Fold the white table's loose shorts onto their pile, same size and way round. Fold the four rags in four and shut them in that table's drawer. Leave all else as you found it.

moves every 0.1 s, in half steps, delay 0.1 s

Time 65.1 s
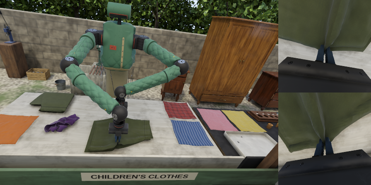C529 R491675404500600500599500510008e393587480 L485675461500600500401500489007e591576514

R498494502
L498496502
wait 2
R498490502e522500502 L498490502
R498482502 L498482502
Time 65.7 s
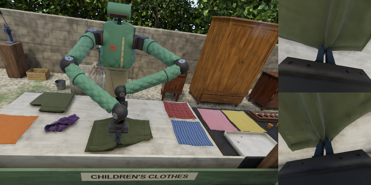C529 R491674404500600501599500510008e393586480 L485674461500600500401500489007e591576514

R498472502 L496474504
R498470504 L496470504
R496468502 L498468502
R498468502 L498470502
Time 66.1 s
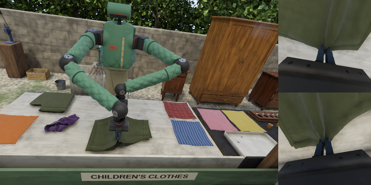C529 R491670404500600500599500510008e392584480 L485670461500600499401500489007e592574514

R498468502 L498470502e496490496
R500470502 L498470502e496490496
R498474502 L498474502e492494494
R498480502 L498482504502500500500
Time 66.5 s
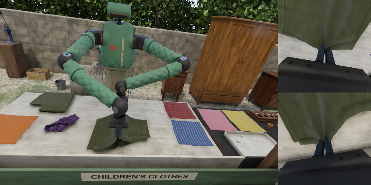C529 R491664404500600501599500510008e391581479 L485664461500600499401500490007e593570514

R498488502 L498488502
hold
hold
hold
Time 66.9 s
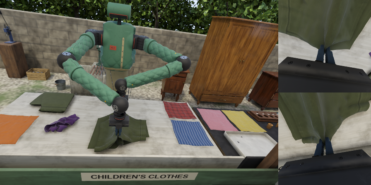C529 R491662404500600501599500510008e391580479 L485662461500600500401500490007e593569514

hold
R498504504
R498512506
R498522506
R500526506
